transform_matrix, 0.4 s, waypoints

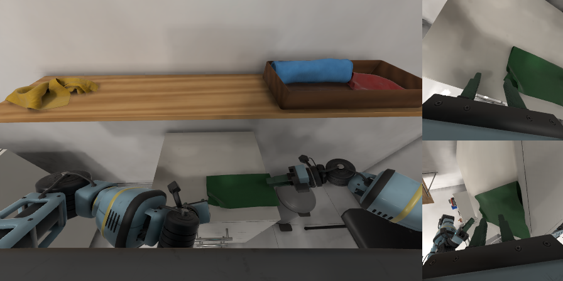R 422 -228 811, 7 86 -51, 0 -51 -86, 26. L 341 59 812, 53 -3 -85, 16 -98 13, 50. Base. Head 0 49. Camera 186 0 1323, 66 0 -75, 0 -100 0
right matrix: 0.997 0.001 0.074 0.422 -0.063 -0.511 0.857 -0.228 0.039 -0.860 -0.509 0.811; gripper: 0.026
left matrix: 0.837 0.156 0.525 0.341 0.201 -0.979 -0.028 0.059 0.510 0.129 -0.851 0.812; gripper: 0.050
base: 0.000 0.000 0.000
head: 0.002 0.851

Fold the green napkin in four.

right matrix: 0.997 0.002 0.071 0.425 -0.060 -0.514 0.856 -0.185 0.038 -0.858 -0.512 0.804; gripper: 0.014
left matrix: 0.870 0.329 0.367 0.345 0.386 -0.918 -0.094 0.041 0.306 0.224 -0.925 0.819; gripper: 0.046
head: 0.002 0.849
